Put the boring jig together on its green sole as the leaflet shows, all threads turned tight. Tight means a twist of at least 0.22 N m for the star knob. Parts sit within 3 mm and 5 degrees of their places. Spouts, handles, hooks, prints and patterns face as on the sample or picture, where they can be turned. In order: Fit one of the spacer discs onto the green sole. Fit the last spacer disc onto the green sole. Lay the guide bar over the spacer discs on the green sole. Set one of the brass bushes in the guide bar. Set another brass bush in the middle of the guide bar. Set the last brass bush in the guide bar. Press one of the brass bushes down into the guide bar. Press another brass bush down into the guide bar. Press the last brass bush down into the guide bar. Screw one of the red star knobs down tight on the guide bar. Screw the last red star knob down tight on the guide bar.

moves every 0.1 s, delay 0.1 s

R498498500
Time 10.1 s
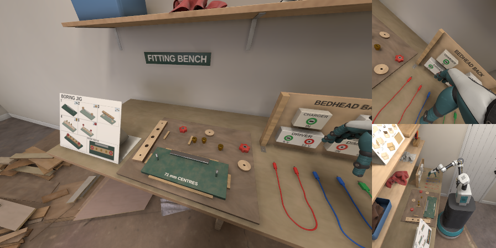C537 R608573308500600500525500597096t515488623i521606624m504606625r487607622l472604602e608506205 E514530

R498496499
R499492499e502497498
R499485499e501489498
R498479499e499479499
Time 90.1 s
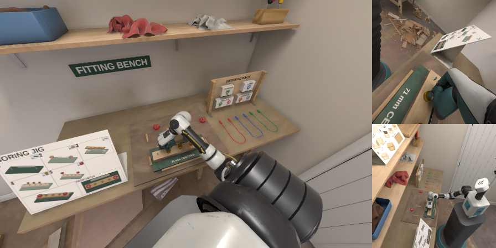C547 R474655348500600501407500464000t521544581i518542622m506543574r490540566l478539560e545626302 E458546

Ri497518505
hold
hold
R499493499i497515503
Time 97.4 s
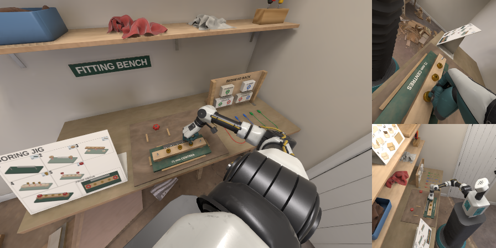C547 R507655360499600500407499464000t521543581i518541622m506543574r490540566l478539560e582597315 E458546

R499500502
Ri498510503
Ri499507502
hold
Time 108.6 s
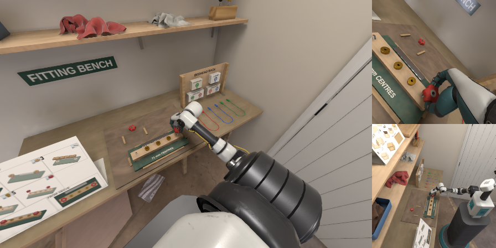C547 R488646378500600500426500567041t517518624i524573626m506574625r490543556l478542551e557620305 E458546

R496511500
R497509500
hold
R500501499
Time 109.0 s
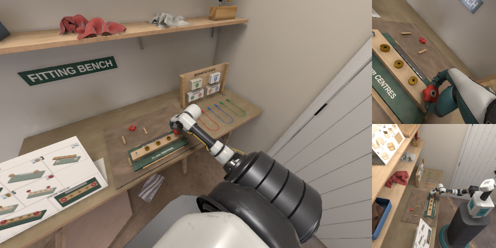C547 R487650378500600500426500567041t517518624i524573626m506574625r490543556l478542551e554622303 E458546

hold
hold
hold
R499499499t500524494
R499501499
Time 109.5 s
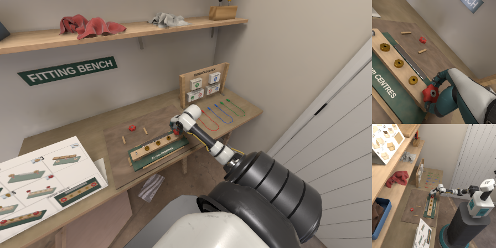C547 R487651378500600500426500567041t517518624i524573626m506574625r490543556l478542551e554622303 E458546

R499502499
R500503499
R500503499
R499504499
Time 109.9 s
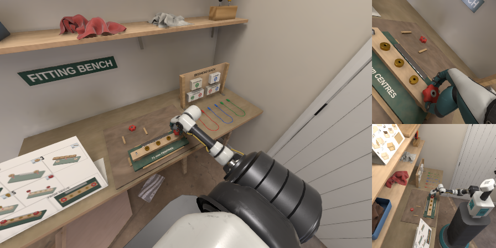C547 R487652378500600500426500567041t516518624i524573626m506574625r490543556l478542551e554623302 E458546

R499504499
R499505499
R500504499
R500504499
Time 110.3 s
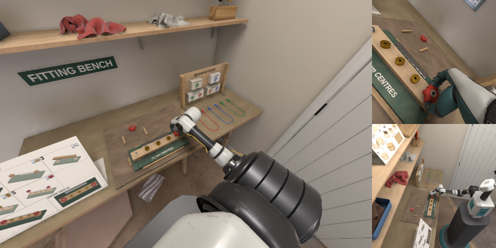C547 R487655378500600500426500567041t516518624i524573626m506574625r490543556l478542551e553623301 E458546

R499502499
hold
hold
R498501501t501518496i499491498m500491497
R497501502t500506499i500497499m500497499
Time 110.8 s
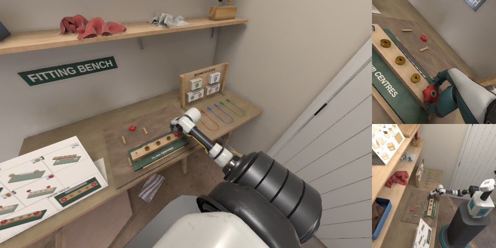C547 R487655378500600500426500567041t516517624i524573626m506574625r490543556l478542551e553624301 E458546

R495501503t500499500i500502500m500501500
R491500503t500498500i500504500m500504500
R478498501t500498500i500507501m500507501
R465495501t500493500i500514500m500513500r500498504l501498502
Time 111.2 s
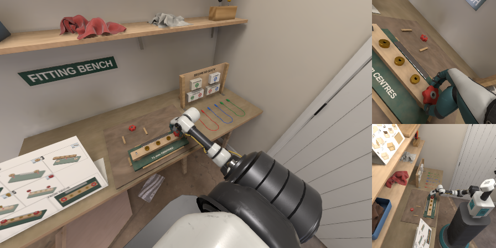C547 R485656379500600500426500567051t515509624i524575625m507575625r490543556l478542551e547625302 E458546

R462495509501500500500t501497500r500499504l500499503
R469495521r500498507l501498506
R489498530t496505500l500499504
R508498532t494505500r500500504l500500503
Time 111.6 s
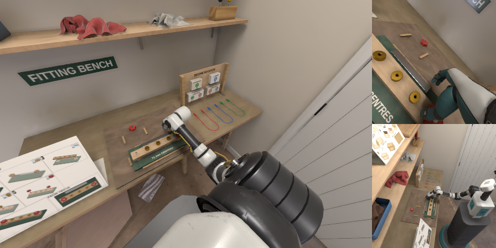C547 R473655384500600500426500567071t520501624i524587625m507587625r490541562l479540556e533625305 E458546

R526499523t491504500r500500502l500500502
R534499507t490499500r500500502
R531500487t492495500
R519499472t497492500r500500501l500500501
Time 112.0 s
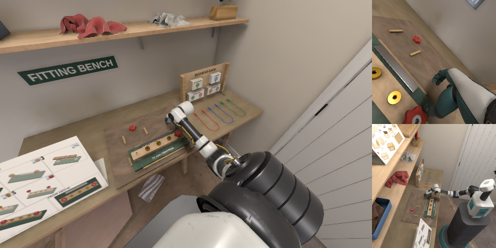C547 R480655391500600500426500567060t513513624i524588625m507587625r490541565l478540558e539622308 E458546

R499498465t501492500
R482498468t505493500
R469499483t509498500
R465499501t510504501
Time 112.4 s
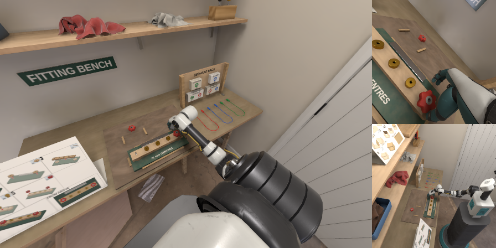C547 R480655380501600500425500567075t508497623i524588625m507587625r490541566l478540559e541626301 E458546

R473499520t507508501
R488499532t501508500
R509498532t498508500
R525498524t493506500
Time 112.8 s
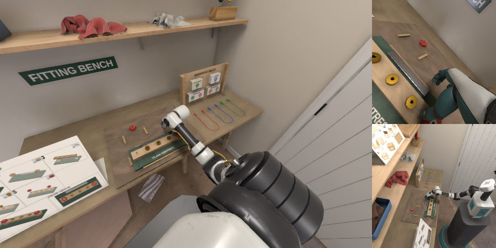C547 R473655387500600500426500567067t523505624i524588625m507587625r490541566l478540559e533624307 E458546

R533499506t491501500
R532499488t492495500
R518499472t496490500
R501499464t500488500
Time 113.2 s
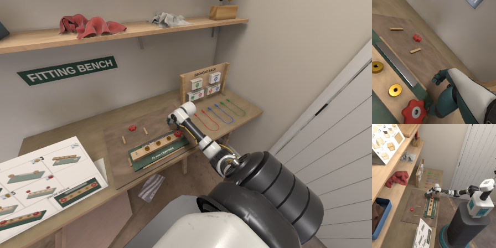C547 R483655390500600500426500567057t512515624i524588625m507587625r490541566l478540559e543622307 E458546

R481499469t505490500
R468499481t510496501
R465498502t511502501
R471499520t507507501
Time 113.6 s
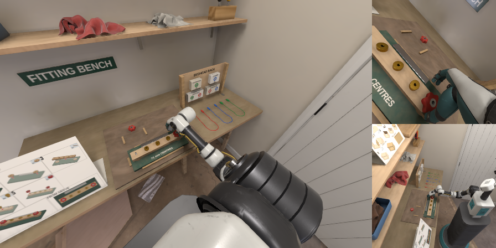C547 R477655380500600500426500567075t514497624i524588625m507587625r490541566l478540559e536627302 E458546

R489499531t502508501
R508499533t498508501
R525499522t494506500
R534499507t492501500
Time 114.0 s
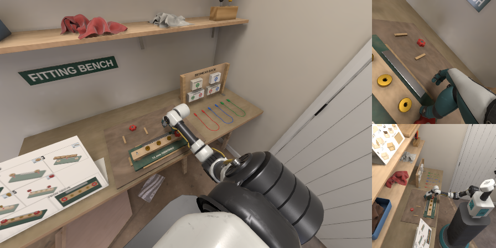C547 R476655390500600500426500567063t523509625i524588625m507587625r490541566l478540559e536623308 E458546

R531499486t492495499
R520500471t495490500
R499499465t500488500
R481499467t505489500
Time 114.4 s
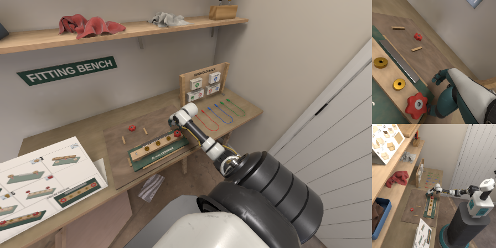C547 R485655385501600501426500567063t507509624i524588625m507587625r490541566l478540559e546624303 E458546

R467498482t509496500
R464498500t511503501
R473499520t506507500
R489500531t501507500
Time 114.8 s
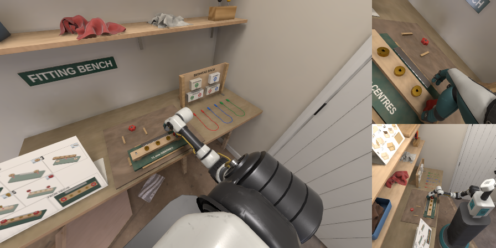C547 R474655381500600500426500567074t518499624i524588625m507587625r490541566l478540559e534627303 E458546

R509499531t498506500
R525499523t494505501
R533499505t492501500
R532499486t492495500
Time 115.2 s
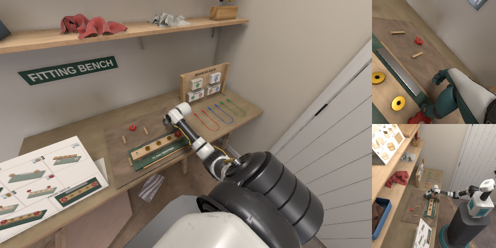C547 R479655392500600500426500567060t520513624i524588625m507587625r490541566l478540559e539622308 E458546

R518500470t495491500
R503499464t500489500
R495499473t505490500
Rt509496501
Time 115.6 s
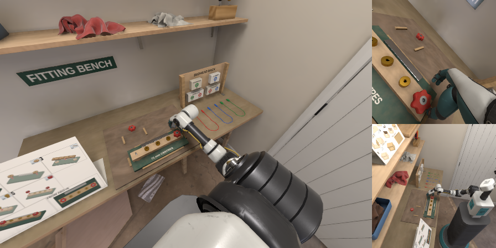C547 R484656382501600501425500567069t507503623i524588625m507587625r490541566l478540559e546624302 E458546

R496499496t508500501
Rt507503501
Rt505505501
R493499497t503507501
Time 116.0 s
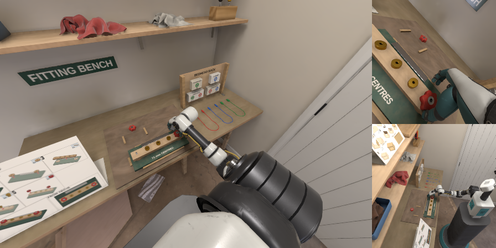C547 R484656381500600500426500567074t515499624i524588625m507587625r490541566l478540559e547625302 E458546

R482499492t502508501
R472499495t501509500
R470499505t501510500
R477499517t499510500
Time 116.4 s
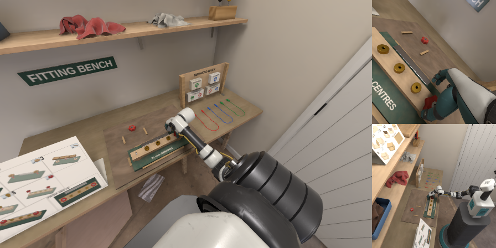C547 R476656380500600500426500567071t519502624i524588625m507587625r490541566l478540559e536627301 E458546

R489499526t497508500
R499497529t496503500
R504494525t496498500
R513492518
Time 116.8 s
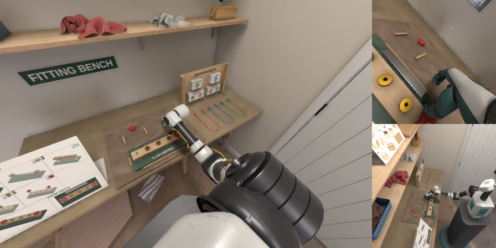C547 R473656389501600500426501567062t516510624i524588625m507587625r490541566l478540559e531623308 E458546

R527494510t499497500
R537497497t500498500
R537498481
R524501466
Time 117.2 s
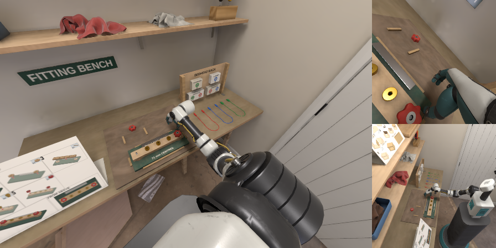C547 R484655392500600500426500567065t515507624i524588625m507587625r490541566l478540559e546621308 E458546

R506505458
R495506463
R494503480
R497500494
